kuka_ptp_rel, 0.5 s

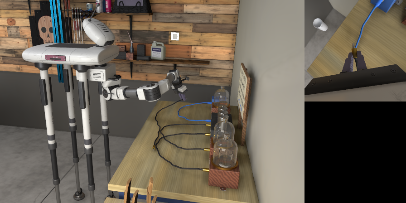R joints 34 100 -80 115 -92 71 35, 696 264 77, 29 36 -89, 77 -64 -1, 13. Torso joints 544. Base. Camera 882 -1732 728, -19 93 -32, 98 21 1

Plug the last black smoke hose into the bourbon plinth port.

PTP_REL {A1 2.66, A2 1.81, A3 -2.32, A4 -3.00, A5 -4.04, A6 1.94, A7 14.02}
GRIP(0.0)
